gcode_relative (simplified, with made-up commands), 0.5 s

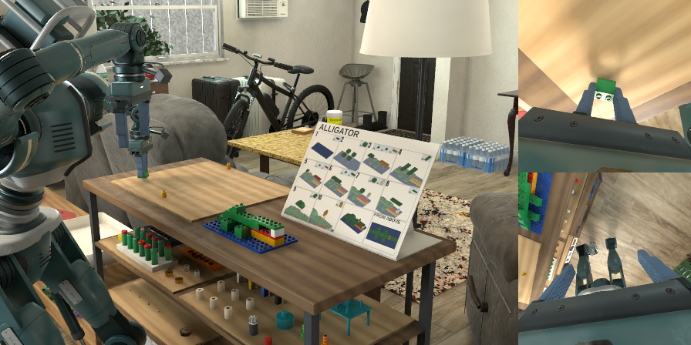R 331 -120 327, 0 0 -100, 0 -100 0, 110. L 61 571 44, -1 0 -100, 4 -100 0, 30. Base. Camera 825 -1292 590, -18 95 -27, 98 18 -1

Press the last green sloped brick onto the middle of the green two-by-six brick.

T2 G91 G1 X81.5 Y-72.8 Z21.9 A0.3 B0.1 C-7.7 S0.0
